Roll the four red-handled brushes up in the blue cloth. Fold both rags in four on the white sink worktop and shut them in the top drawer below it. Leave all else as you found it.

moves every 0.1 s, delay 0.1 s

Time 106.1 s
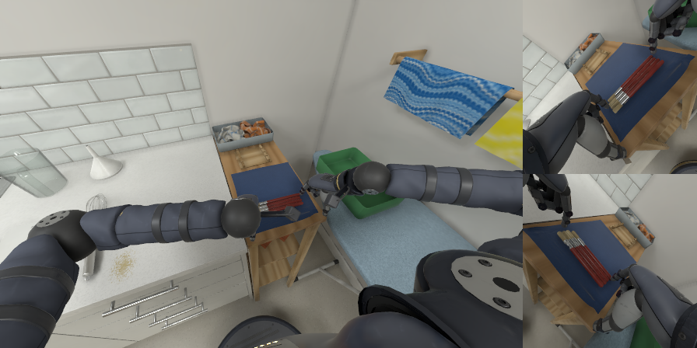C546 R543623337500600499439500579054t515501625i515596626m507544574r490540566l479539559e628554284 L493623319500600499505499400051t515499624i515409626m506457574r490460566l479461559e414578285 E480546

R499499498500490500500t500513500i500490500 L501500499500510500500t500487500i500512500
R499500498500489500500t500507500i500489500 L501500499501511500500t500493500i500512500
R499500499500488500500t500506500i500490500 L501500499501511500500t500493500i500504500r500500499
R499500499501488500500t500503500i500491500 L502500499500512500500t500502500i500501500r500499500e491493498
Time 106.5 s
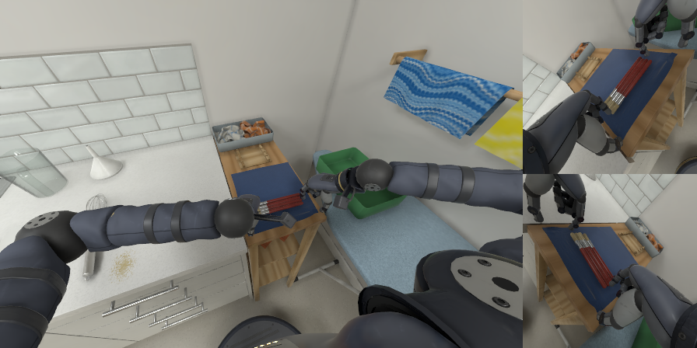C546 R543623336500600499427500569034t515514624i515582626m507544574r490540566l479539559e629553283 L494623319500600500489500401031t515486624i515423626m506457574r490460566l479461559e411577284 E480546

R499500498501487500500i500495500 L502500499500513500500t500497500i500502500
R499500498500486500500t500502500i500497500 L502499500500514500500t500499500
R498499498500485500500t500501500i500496500 L502500499500514499500t501487499i501513498m500500498r500500498l500500499
R498500498500484500500t501508499i501490498m500500498r500500499l500500499 L501500499500515499500t500499500i500501500m500499500r500501500l500501500
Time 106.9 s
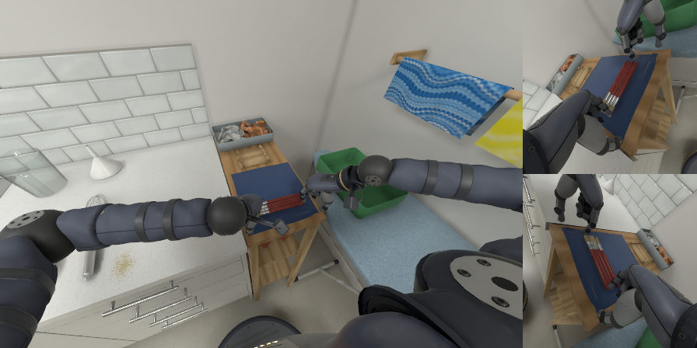C546 R542623336500600500415500553028t515517624i515576626m507544574r490540566l479539559e628553283 L495623318499600500470500405028t515484624i515425625m506457574r490459566l479461559e407575283 E480546

R498500498500484500500t500502500i500500499m499500500r500500501l500500501 L502500498500516500500t500500501m500500501l500500501
R498500498500484500500i500504500r500500501l500500501 L502500499500516500500t500503501l500500501
R499500497500483500500 L502500499500516500500t500501500
R499500497500482500500r500500499 L502500499500516500500
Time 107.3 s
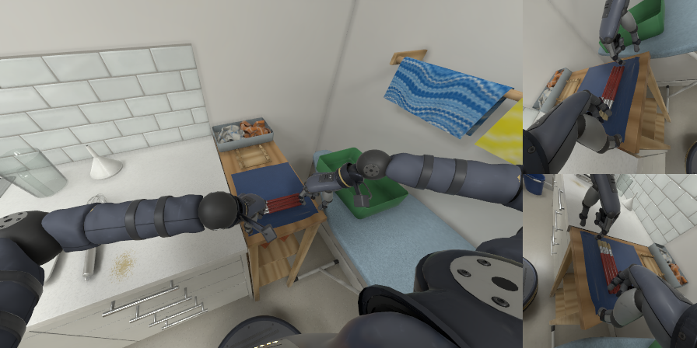C546 R541623335500600500405500531025t515519624i515574625m506544574r490540567l479539560e628554285 L496623318500600500448500414025t515481625i515426626m506457574r490460566l479461560e404573282 E480546

R499500498500483500500r500500499 L502500499500516499500e495490499
R498501498500483500500 L502500499500516499500
R499501498500484500500 L502500499500515500500
R499500498500484500500 L502500499500515500500
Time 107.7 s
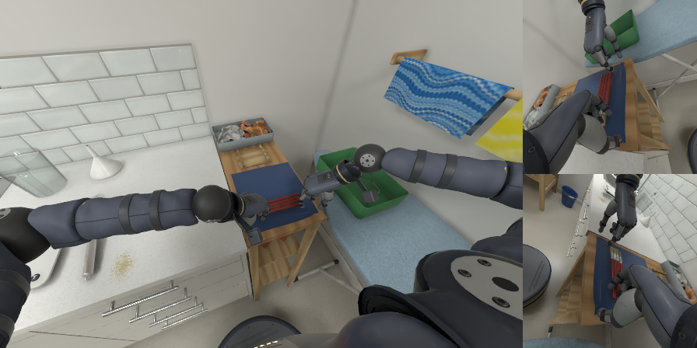C546 R541623333500600500400500506026t515519624i515575625m506544574r490540566l479539560e626556288 L497623317500600500429500429026t515482624i515425626m506457574r490460566l479461560e401569281 E480546

R499500498500485500500 L502500499500514500500
R498500498500486500500 L502500499500513500500
R499500498500487500500 L501500499500513500500
R499500498500488500500 L501500499500512500500
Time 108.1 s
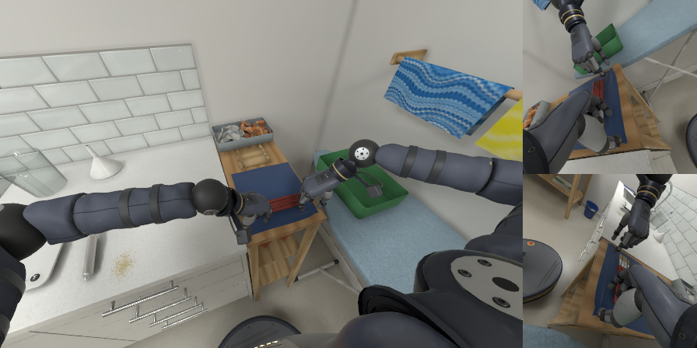C546 R540623333499600500402499482026t515519624i515575625m506544574r490540566l479539560e624558293 L498623317500600500415500447026t515482624i515425626m506457574r490460566l479461560e401567281 E480546

R499501498500488500500 L501501500500511500500
R499502498500489499500 L502502499500511500500
R499504499500491499500 L502504499500509500500
R499508499500494500500 L501508499500506500500
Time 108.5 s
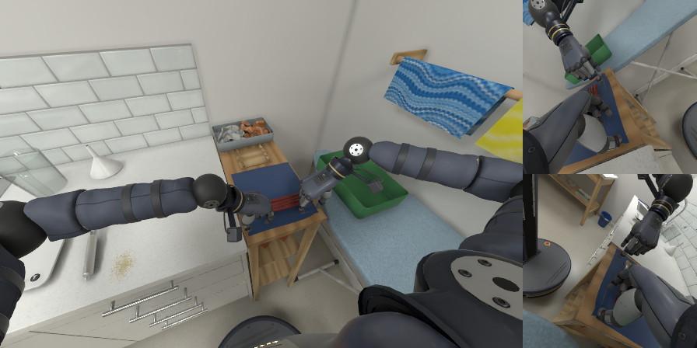C546 R540624332500600500405500467026t515519624i515575625m506544574r490540566l479539560e622560295 L498624317500600501408500460026t515482624i515425626m506457574r490460566l479461560e401566282 E480546

R500510499500496500500 L500510499500503500500
R500506499 L500506500
L500502500
hold
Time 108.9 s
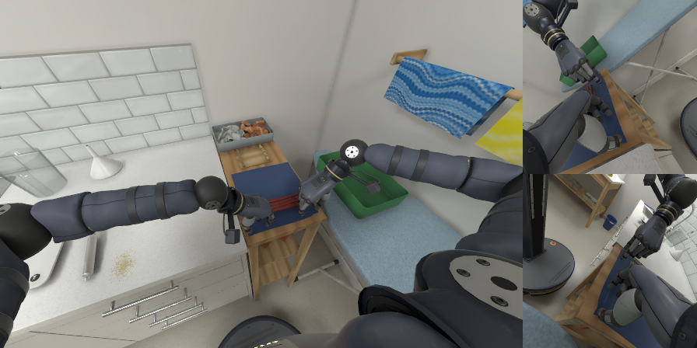C546 R540627332500600500407500463026t515519624i515575625m506544574r490540566l479539560e621562297 L499627317500600501407500464026t515482624i515425626m506457574r490460566l479461560e402568282 E480546

hold
R500502500 L500502499499501499500
R500504500 L500504499
R500505500 L500504500
R500504500 L500504500
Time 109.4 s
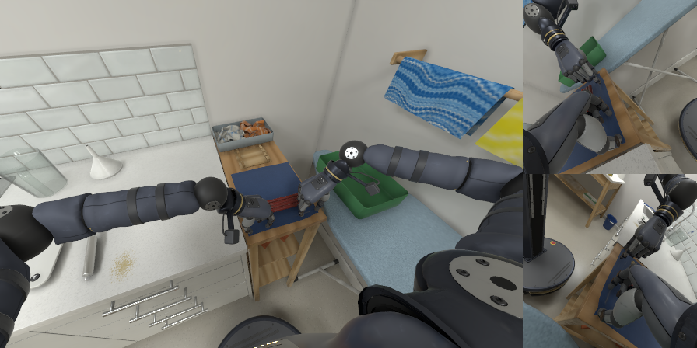C546 R540628332500600500407500463026t515519624i515575625m506544574r490540566l479539560e621562297 L499628317500600500406500465026t515482624i515425626m506457574r490460566l479461560e402569281 E480546

hold
R500501500
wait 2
L500500500
R500501500 L500501500
R500502500 L500502500
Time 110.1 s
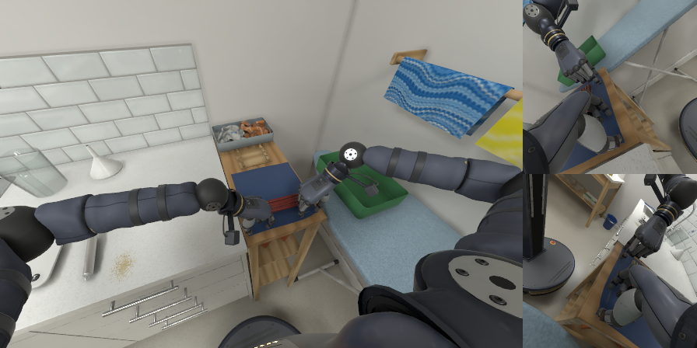C546 R540629332500600500407500463026t515519624i515575625m506544574r490540566l479539560e621562297 L499629317500600500406500465026t515482624i515425626m506457574r490460566l479461560e402569281 E480546

hold
R500502499 L500502500
Rt500499500
R500503500
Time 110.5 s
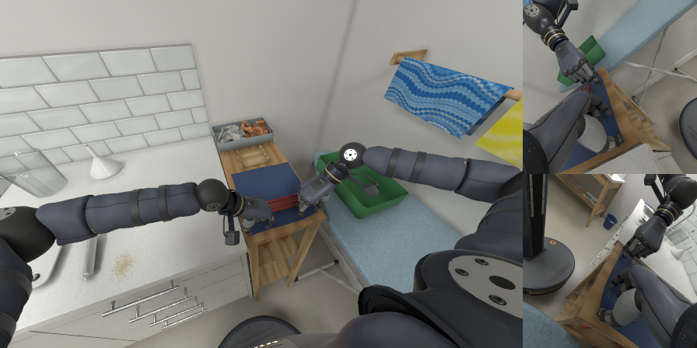C546 R540629332500600500407500463026t515519624i515575625m506544574r490540566l479539560e621562297 L499629317501600500406500465026t515482624i515425626m506457574r490460566l479461560e402570282 E480546

hold
L499503500i500499500
Ri499500500
Lt501500500
Rt501500500 Lt501500500
Li499500500
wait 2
R500503500t501505500i500496500 L501503500t500495500i500505500
R499503500 L502502501
R498503499t500505500i500496500 L502503501i500506500
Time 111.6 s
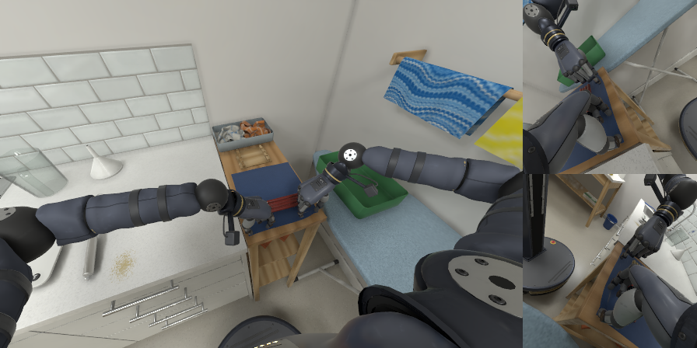C546 R540629332500600500407500463025t515519624i515575625m506544574r490540566l479539560e621562297 L499629317501600500406500465025t514481624i515426625m506457574r490460566l479461560e402570282 E480546

R497503499t500504500i500496500 L502503502t500496500i500506500
R497503499t500504500i500496500 L502503502t500496500i500506500
R497503499500500501500t500504500i500496500 L502503502t500496500i500506500
R497503499t500505500i500496500 L502503501t501496500i501506500
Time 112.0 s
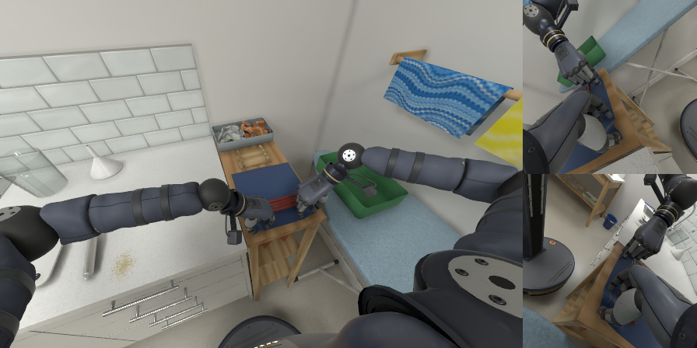C546 R539629332500600500407500463020t515522624i515571625m506544574r490540566l479539560e620563298 L500629317501600500406501465017t514476624i515431626m506457574r490460566l479461560e403570282 E480546

R497503499i500496500 L502504501t501495500i501507500
R496503499t501505500i500496500 L502504501t501495500i501507500
R496503499t501506500i500495500 L502504501t500495500i501507500
R496503498i500496500 L502504501t500496500i501508499
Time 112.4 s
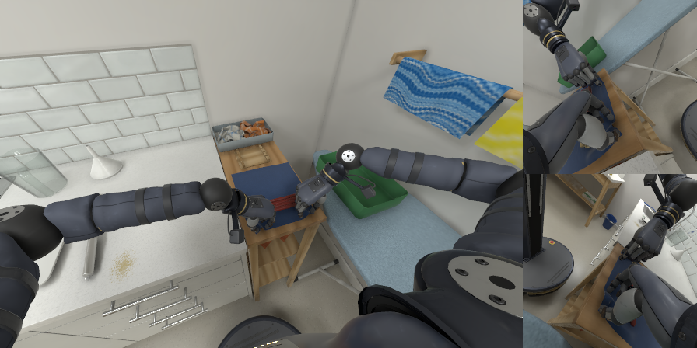C546 R538629331500600501407500463015t514525625i515566625m506544574r490540566l479539560e620563298 L501629318501600500407501465009t515471624i515438626m506457574r490460566l479461560e404570283 E480546

R496503498t500506500i500495500 L502504501t500495500i501508499
R496503499t500506500i500495500 L502504500t500495500i501507499
R496503499t500507499i500495500 L502504501t500495500i501506500
R497503499t501508499i501495500 L502504501t500493499i500505499
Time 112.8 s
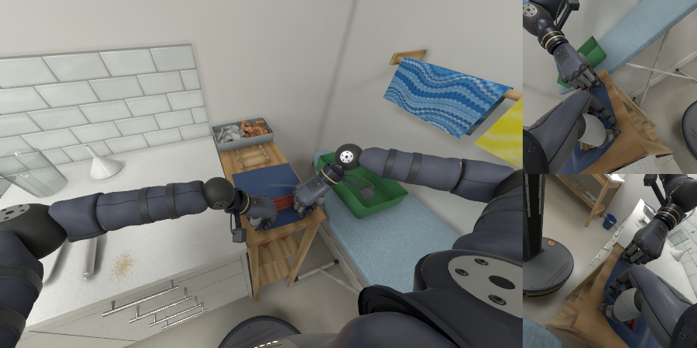C546 R536629331500600501407500463007t514530625i516560626m506544574r490540566l479539560e620563299 L503629318501600500406501465001t514467625i517447625m506457574r490460566l479461560e406570284 E480546

R497503499i501495500 L503504502t500492499i500504499
Rt501505500i501495500 Lt500493499i500503499
Rt500504500i500495500 Lt501493499
R501504500t500504500i500495499 L501503500t501492499
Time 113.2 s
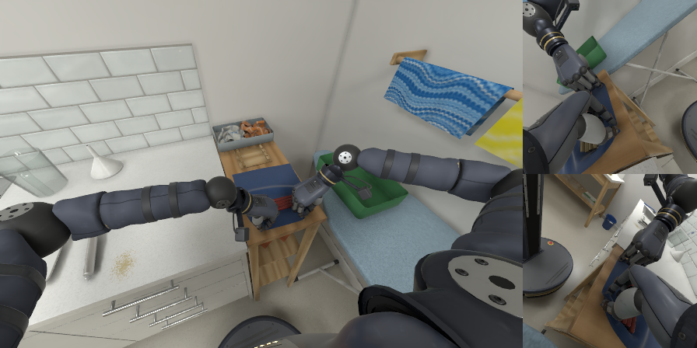C546 R535629330499600501407500463000t515536624i517554626m506544574r490540566l479539560e620564299 L503629319500600500406500465000t514464625i517449625m506457574r490460566l479461560e406570284 E480546

R501504500t500505500i501494499 Lt501497499
Rt500501499i500498499 Lt501495499i500501500
Rt502514495i503484494m501500499r500500499l500500498 L500504501t502483494i502513495m500500498r500499499l500500499
R500504500t504527488i506472486m501500497r500500497 Lt504470487i505525487m500500497r500500497l501500497
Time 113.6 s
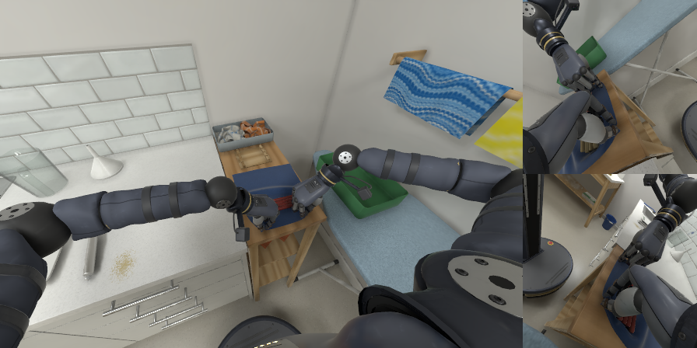C546 R535629330499600501407500463000t514538625i516553626m506544574r490540566l479539560e620564299 L504629319500600500407500465000t514464625i517448626m506457574r490460566l479461560e406570284 E480546

Rt505537482i507465479l501500497 Lt505462481i507534480m500500497
Ri507465479m500500497r500500497 Li507533480m500500497r500500497l501500497
Rm500500497r500500497l501501497 Lm500500497r500500497l501500497
Rm500500497r500500497 Lm500500497r500500497
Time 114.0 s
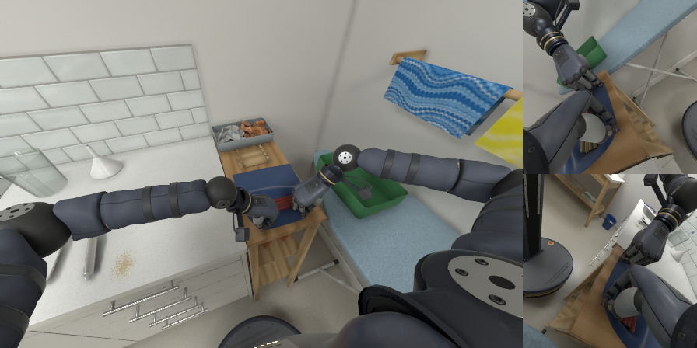C546 R535629330500600501407500463000t514539624i517551625m507544570r490540562l479539557e620564299 L503629319500600500406500465000t515461625i517449625m506457570r491460562l479461556e406570284 E480546

Rm500500497r500500497l500500498 Lm500500497r500500497l500500498
Rm500500497r500500497l500500498 Lm500500497r500500497l500500498
R500502501m500500497l500500498 L500502501m500500497l500499498
R500500502m500500497r500501498l500501498 L500500501m500500497r499499498
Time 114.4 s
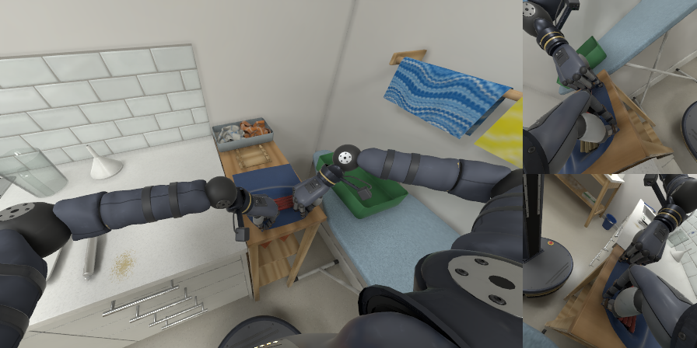C546 R535629330500600501407500463000t514539624i517551625m507544567r490540559l479540554e620564299 L504629319500600500406500465000t515461625i517449625m506457567r491460559l479461554e406570284 E480546

R499497502m500500497l500501498 L499498502l500499499
R499495503m500501498 L499495503m500499498l500499499
R498493503500500499500r499501499l500501499 L499493503r500499499
R498492503 L499492502m500499499l500499499
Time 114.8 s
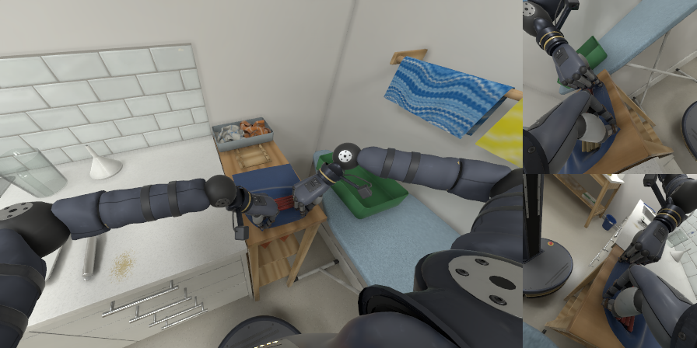C546 R535628330499600500407499463000t514539624i517551625m507544563r490541557l478541552e619563299 L503628319500600500407500465000t515461625i517449625m506456564r490460557l479459552e406569284 E480546

R499492503r500501499 L499492503r500498499
R499492503r500502499 L499492504
R499493503 L499493504
R498494503 L499494503
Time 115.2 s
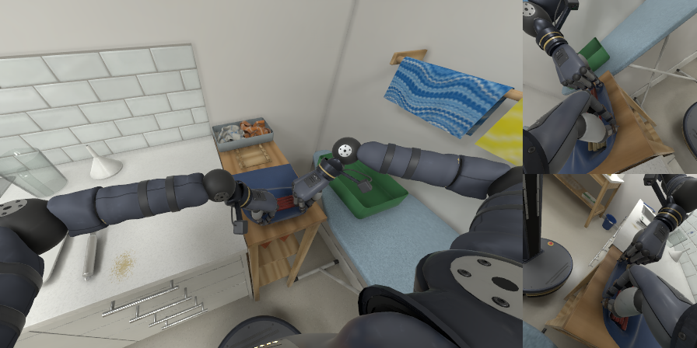C546 R534625332500600500407500463000t514539624i517551625m507545563r490542556l478542551e619563300 L503625321500600500406500465000t515461625i517449625m506455563r490458556l478458551e406568284 E480546

R498494503 L498495503
R499495503 L498495503
R500497502 L499496502
hold
